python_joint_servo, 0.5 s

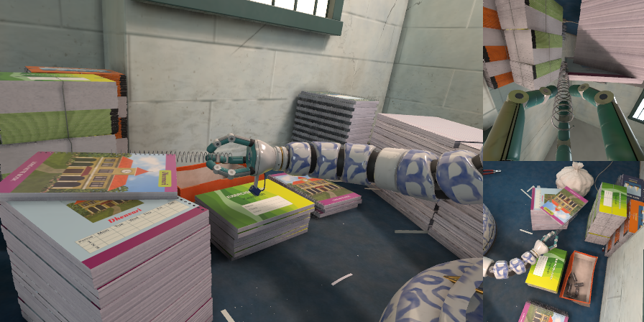R joints 2 3 -1 18 93 -22 -164, 715 100 244, 44 90 0, -80 39 45, 21, tips 0 -19 145, 16 9 146, -15 10 145. Torso joints 47. Camera 140 490 480, 73 -61 -33, -61 -78 9
arm.servo_j([0.039, 0.058, -0.013, 0.308, 1.624, -0.383, -2.857])
arm.gripper.move(0.021)
arm.move_thumb(0.000, -0.019, 0.145)
arm.move_index(0.016, 0.009, 0.146)
arm.move_middle(-0.015, 0.010, 0.145)
torso.move(0.047)

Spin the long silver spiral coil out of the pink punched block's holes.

arm.servo_j([0.001, 0.059, 0.005, 0.307, 1.664, -0.374, -1.844])
arm.gripper.move(0.029)
arm.move_thumb(0.000, -0.022, 0.145)
arm.move_index(0.021, 0.011, 0.146)
arm.move_middle(-0.019, 0.012, 0.145)
